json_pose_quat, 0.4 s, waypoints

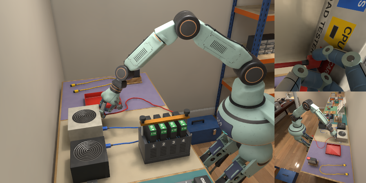R 660 -124 58, 52 1 -85, 84 -16 51, 24, tips 0 23 96, 14 -14 137, -15 -9 137. Base. Camera 689 898 757, -18 -85 -49, -98 22 -2
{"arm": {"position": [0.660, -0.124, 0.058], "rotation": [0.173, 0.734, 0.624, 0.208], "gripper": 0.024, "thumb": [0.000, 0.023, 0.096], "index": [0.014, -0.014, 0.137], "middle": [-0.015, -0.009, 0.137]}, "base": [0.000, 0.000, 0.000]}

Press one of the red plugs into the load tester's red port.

{"arm": {"position": [0.656, -0.125, 0.056], "rotation": [0.172, 0.737, 0.621, 0.204], "gripper": 0.006, "thumb": [0.000, 0.023, 0.097], "index": [-0.010, -0.004, 0.128], "middle": [0.013, -0.007, 0.121]}}
